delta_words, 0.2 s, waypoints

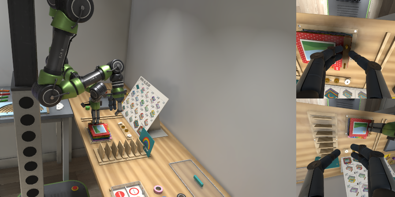R -104 594 1193, -9 97 23, -53 -24 81, 25, tips 0 -22 146, 12 20 147, -12 20 147. L -239 768 1365, 3 100 -6, -40 7 91, 14, tips 0 16 145, 12 -15 146, -12 -15 147. Base. Camera 1629, 5 39 92, 99 -12 0

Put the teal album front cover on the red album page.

R right 0 open 1t500500500i500500500m500500500 L up 7 away 1 tipnear 1 tipright 1 open 1t500500500i500500500m500500500 B500500500
